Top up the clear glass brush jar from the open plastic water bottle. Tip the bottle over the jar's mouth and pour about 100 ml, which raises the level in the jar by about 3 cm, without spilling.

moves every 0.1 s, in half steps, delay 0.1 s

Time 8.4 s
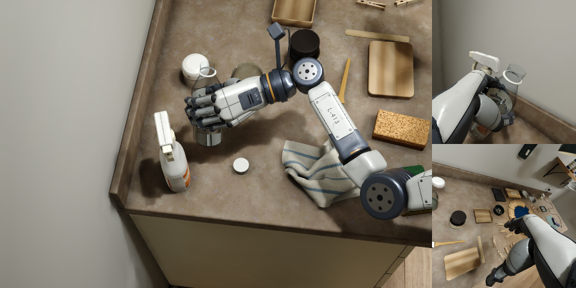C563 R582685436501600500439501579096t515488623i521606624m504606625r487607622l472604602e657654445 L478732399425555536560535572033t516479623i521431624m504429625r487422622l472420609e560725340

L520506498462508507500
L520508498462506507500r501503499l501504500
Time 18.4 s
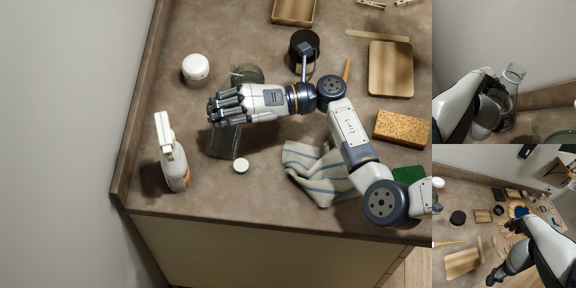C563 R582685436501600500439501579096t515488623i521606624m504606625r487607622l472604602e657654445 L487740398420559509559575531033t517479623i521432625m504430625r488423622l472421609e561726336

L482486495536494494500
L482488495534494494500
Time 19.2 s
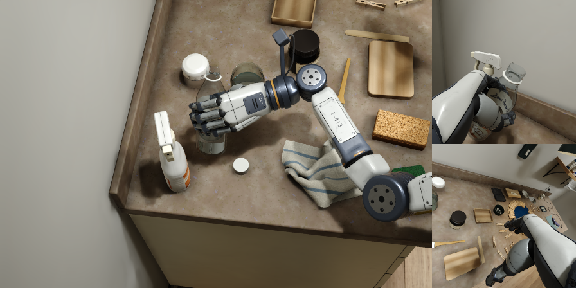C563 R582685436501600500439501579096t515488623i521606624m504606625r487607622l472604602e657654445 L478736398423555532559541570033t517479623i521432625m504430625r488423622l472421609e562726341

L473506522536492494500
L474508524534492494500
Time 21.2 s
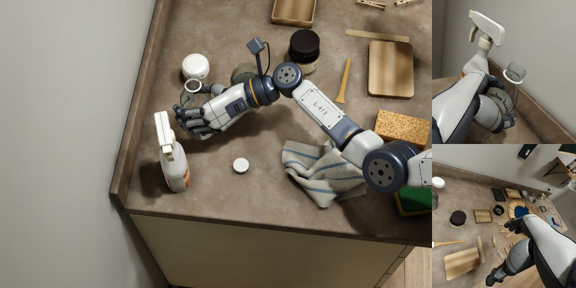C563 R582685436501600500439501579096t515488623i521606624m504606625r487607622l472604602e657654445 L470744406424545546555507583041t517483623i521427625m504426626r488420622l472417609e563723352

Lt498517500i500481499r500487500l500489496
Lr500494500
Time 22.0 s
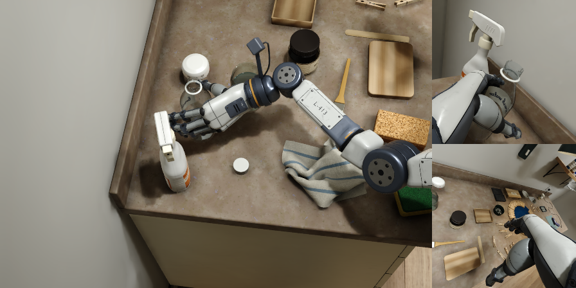C563 R582685436501600500439501579096t515488623i521606624m504606625r487607622l472604602e657654445 L470744406424545546555507583094t515507624i521398625m504398626r487399622l472401605e563723353

L531480478
L538476474
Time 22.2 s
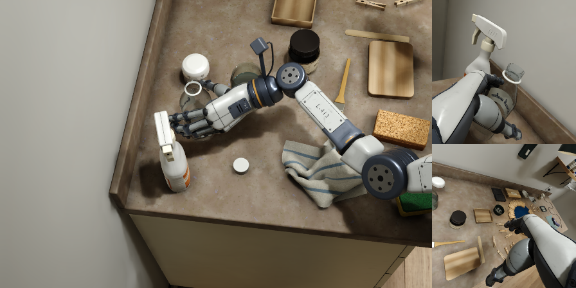C563 R582685436501600500439501579096t515488623i521606624m504606625r487607622l472604602e657654445 L471743405424545546555507583096t515509624i521397625m504396626r487396622l473399604e562725349

L549470469
L556464463i500499500
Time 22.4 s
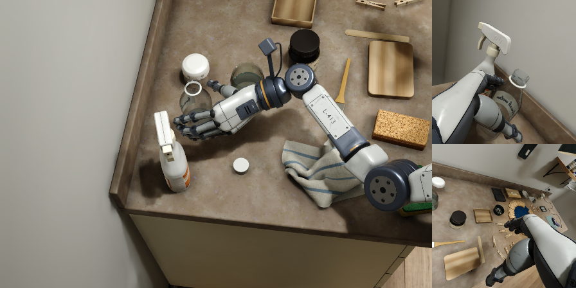C563 R582685436501600500439501579096t515488623i521606624m504606625r487607622l472604602e657654445 L476740401424546546555508583096t515512623i521395624m504394626r487394622l473398604e563727344

L558456462
L556446465e503506453
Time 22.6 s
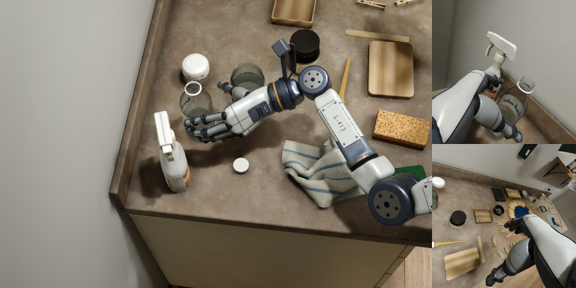C563 R582685436501600500439501579096t515488623i521606624m504606625r487607622l472604602e657654445 L483736397424546546555508583096t515512623i521395624m504394626r487394622l473398604e565729338

L544440473e495496468
L530440481
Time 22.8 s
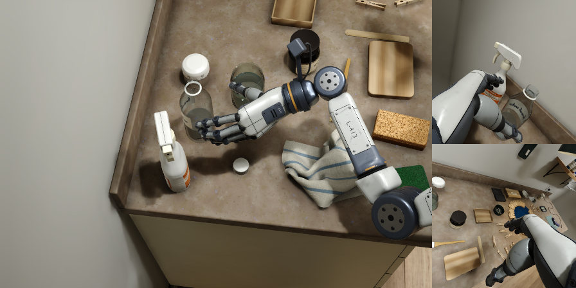C563 R582685436501600500439501579096t515488623i521606624m504606625r487607622l472604602e657654445 L489731393424546546555508583096t515512623i521394624m504394626r487394622l473398604e565730333

L516454489
L508468493
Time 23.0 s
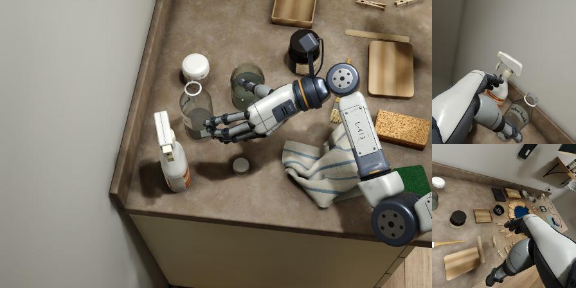C563 R582685436501600500439501579096t515488623i521606624m504606625r487607622l472604602e657654445 L492724391424546546555508583096t515512623i521394624m504394626r487394622l473398604e565730331

L503484497
hold
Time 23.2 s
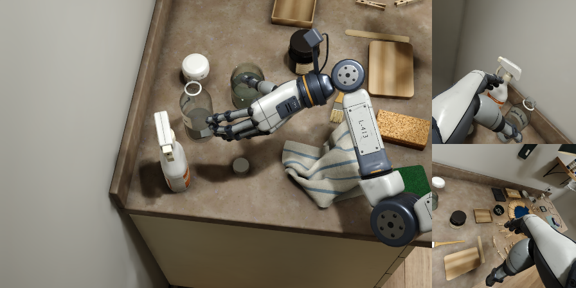C563 R582685436501600500439501579096t515488623i521606624m504606625r487607622l472604602e657654445 L494721390424546546555508583096t515512623i521394624m504394626r487394622l473398604e564729331

hold
hold
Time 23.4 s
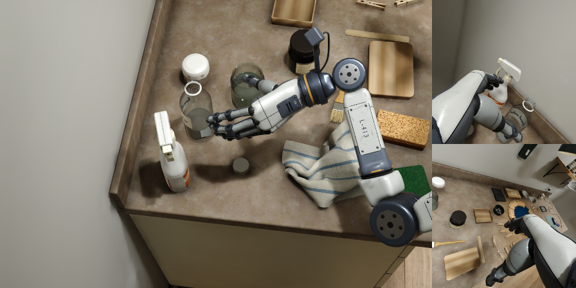C563 R582685436501600500439501579096t515488623i521606624m504606625r487607622l472604602e657654445 L494720390424546546555508583096t515512623i521394624m504394626r487394622l473398604e564729331

hold
hold
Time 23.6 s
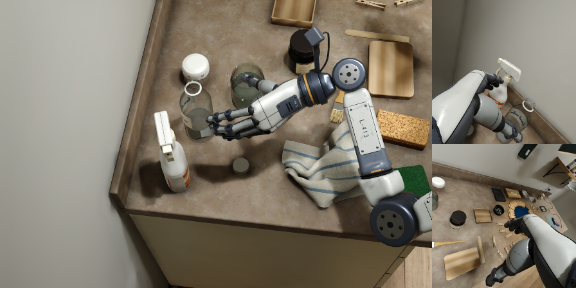C563 R582685436501600500439501579096t515488623i521606624m504606625r487607622l472604602e657654445 L494720390424546546555508583096t515512623i521394624m504394626r487394622l473398604e564729331

hold
hold
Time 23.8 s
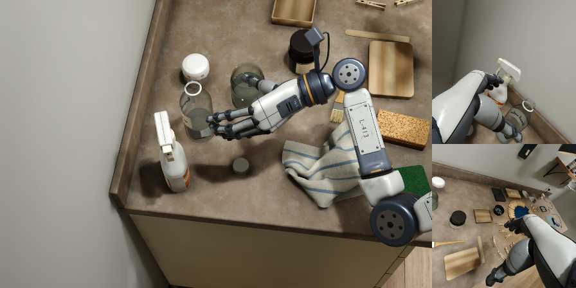C563 R582685436501600500439501579096t515488623i521606624m504606625r487607622l472604602e657654445 L494720390424546546555508583096t515512623i521394624m504394626r487394622l473398604e564729331

hold
hold
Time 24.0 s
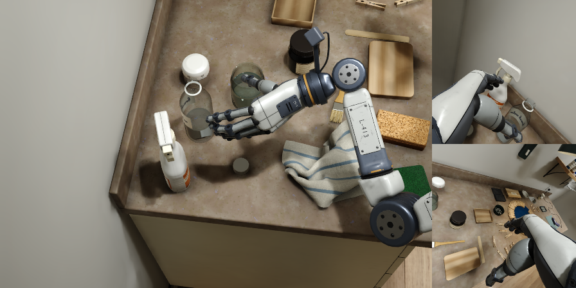C563 R582685436501600500439501579096t515488623i521606624m504606625r487607622l472604602e657654445 L494720390424546546555508583096t515512623i521394624m504394626r487394622l473398604e564729331

hold
hold
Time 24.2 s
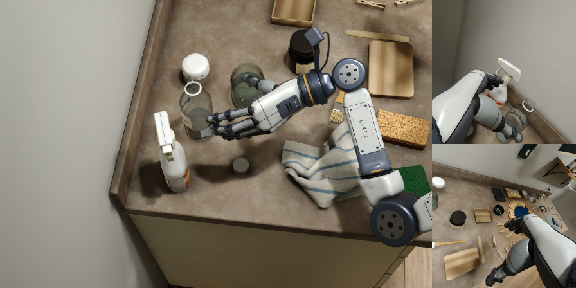C563 R582685436501600500439501579096t515488623i521606624m504606625r487607622l472604602e657654445 L494720390424546546555508583096t515512623i521394624m504394626r487394622l473398604e564729331

hold
hold
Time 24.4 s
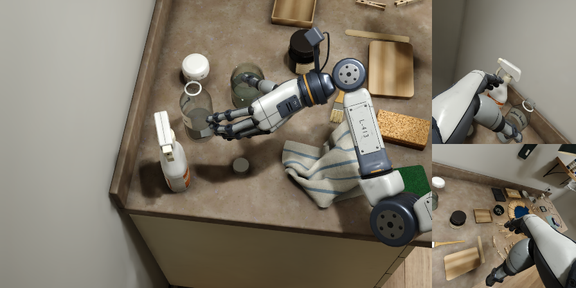C563 R582685436501600500439501579096t515488623i521606624m504606625r487607622l472604602e657654445 L494720390424546546555508583096t515512623i521394624m504394626r487394622l473398604e564729331

hold
hold
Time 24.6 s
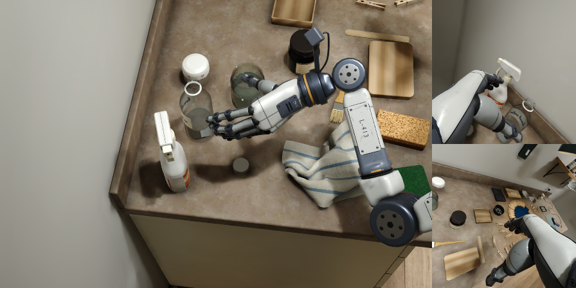C563 R582685436501600500439501579096t515488623i521606624m504606625r487607622l472604602e657654445 L494720390424546546555508583096t515512623i521394624m504394626r487394622l473398604e564729331

done
